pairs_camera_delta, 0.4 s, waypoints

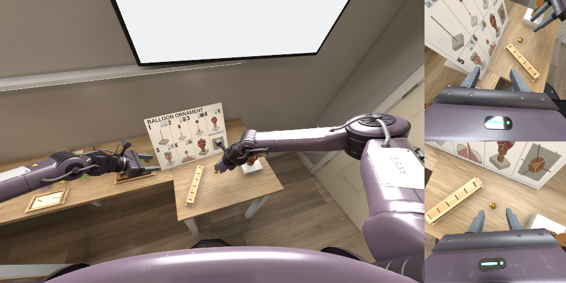R 42 118 722, -26 33 91, 69 -60 41, 48. L -269 96 646, 57 11 81, 61 60 -51, 68. Base. Camera 733, 0 -65 -76

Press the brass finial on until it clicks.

R: position x=-4 y=+26 z=+30 rotation rx=+1.1 ry=+1.4 rz=+10.9 | L: position x=+0 y=+0 z=+0 | base forward=+0 left=+0 turn_left=+0.0
